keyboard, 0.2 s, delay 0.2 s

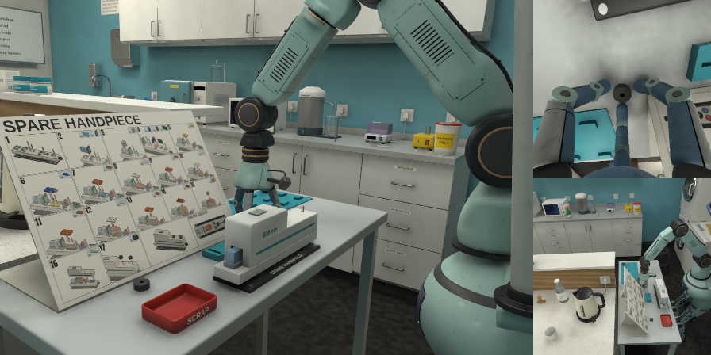R -17 314 909, 1 100 0, -96 1 -28, 35, tips 0 -25 147, 22 13 146, -22 13 146. Base. Camera 327, 1 22 98, 100 -4 0

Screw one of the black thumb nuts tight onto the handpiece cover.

> x12 thumb 0 2 3 index 1 0 2 middle 0 0 2
